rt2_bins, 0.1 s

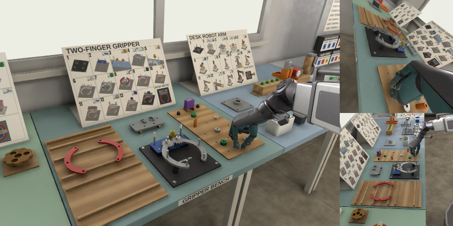R 570 -176 17, -1 1 -100, 72 69 0, 8, tips 15 36 122, 24 61 123, 6 58 123, -8 31 78, -19 33 70. Base. Camera 83 401 510, 75 -45 -48, -49 -87 5

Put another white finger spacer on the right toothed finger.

0 128 128 128 128 128 128 255 128 132 126 128 127 128 128 126 126 128 127 126 128 127 125 128 128 128
